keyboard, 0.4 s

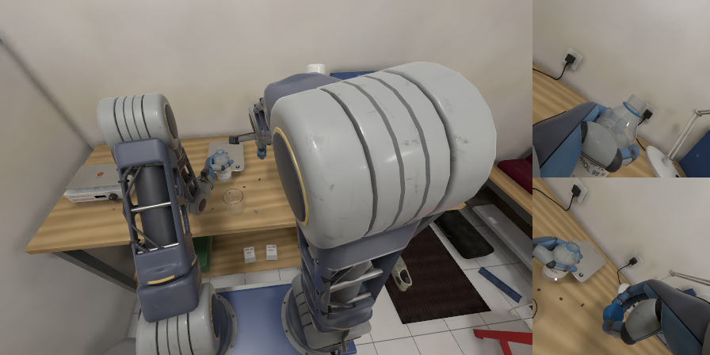R -13 426 488, 0 100 0, -6 0 100, 21, tips 14 21 104, 20 55 105, 4 54 105, -9 36 47. L -144 517 556, 80 6 59, 59 -1 -80, 24, tips 12 -19 102, 17 -60 104, 3 -52 104, -10 -58 101. Camera 659, 0 75 66, 100 0 0

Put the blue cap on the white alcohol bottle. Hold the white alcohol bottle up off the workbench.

R> a18 r26 s1 q15 x15 L> x15
